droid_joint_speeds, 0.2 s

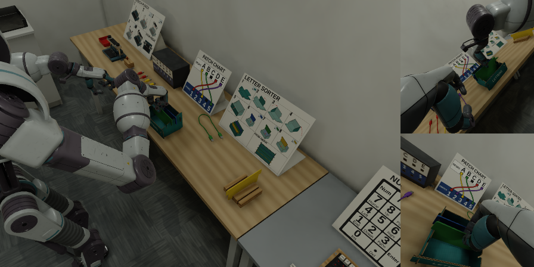R joints 42 7 -60 99 -9 -98 67, 618 119 112, 8 -8 -99, 97 -21 9, 0, tips 21 48 153, 25 66 154, 9 56 78. L joints -24 51 13 130 50 -37 -2, 450 347 162, 28 -12 -95, -87 39 -31, 16, tips 24 -32 133, 25 -84 135, 9 -54 93. Torso joints 558. Base. Camera 77 -884 1052, 44 56 -70, 79 -62 0

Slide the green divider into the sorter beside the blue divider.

[-0.04, 0.02, -0.04, 0.00, -0.09, 0.07, 0.06, 1.00, 0.000, 0.000, 0.000, 0.000, 0.000, 0.000, 0.000, 0.000, 0.000, 0.00, 0.00, 0.00, 0.00, 0.00, 0.00, 0.00, 0.86, 0.000, 0.000, 0.000, 0.000, 0.000, 0.000, 0.000, 0.000, 0.000, 0.000, 0.000, 0.000, 0.00]
